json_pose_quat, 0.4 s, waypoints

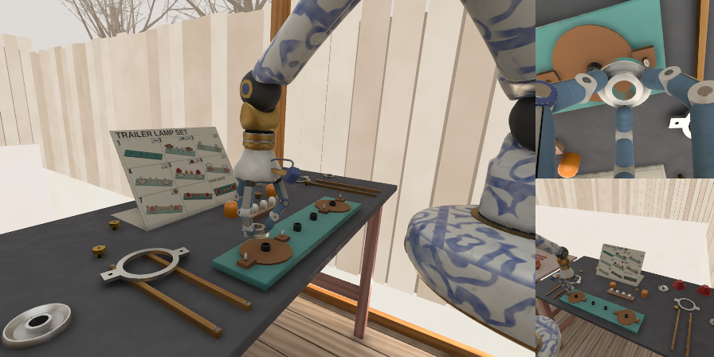R 485 166 101, 1 0 -100, 70 71 1, 38, tips 0 -26 146, 23 13 147, -25 13 147. Base. Camera 180 597 319, 53 -81 -23, -83 -55 3
{"arm": {"position": [0.485, 0.166, 0.101], "rotation": [0.003, 0.378, 0.926, 0.004], "gripper": 0.038, "thumb": [0.000, -0.026, 0.146], "index": [0.023, 0.013, 0.147], "middle": [-0.025, 0.013, 0.147]}, "base": [0.000, 0.000, 0.000]}

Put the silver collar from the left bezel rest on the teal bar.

{"arm": {"position": [0.486, 0.009, 0.087], "rotation": [0.002, 0.282, 0.959, 0.001], "gripper": 0.023, "thumb": [0.000, -0.017, 0.143], "index": [0.010, 0.006, 0.141], "middle": [-0.011, 0.006, 0.141]}}
